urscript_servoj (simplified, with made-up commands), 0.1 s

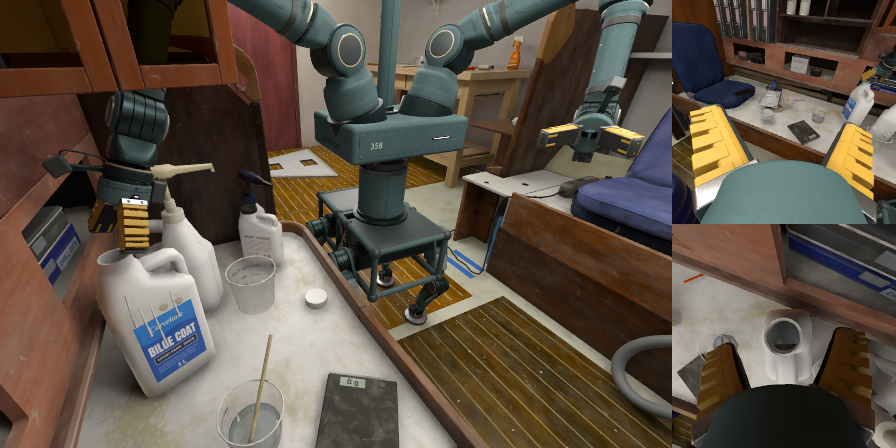R joints 80 38 26 98 86 -19 -104, 354 -698 327, 24 -39 -89, -85 -52 0, 79. L joints 20 48 4 117 95 63 3, 552 89 445, 46 -88 -7, -89 -46 -6, 87. Torso joints 14. Camera 881 -535 592, -80 34 -49, 39 92 0
right: servoj([1.3960, 0.6663, 0.4562, 1.7185, 1.5048, -0.3320, -1.8183])
right: rq_move(25)
left: servoj([0.3472, 0.8306, 0.0620, 2.0392, 1.6600, 1.1062, 0.0578])
left: rq_move(1)
set_torso([0.014])

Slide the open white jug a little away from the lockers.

right: servoj([1.3811, 0.7151, 0.4409, 1.6749, 1.4745, -0.3304, -1.8001])
right: rq_move(27)
left: rq_move(0)
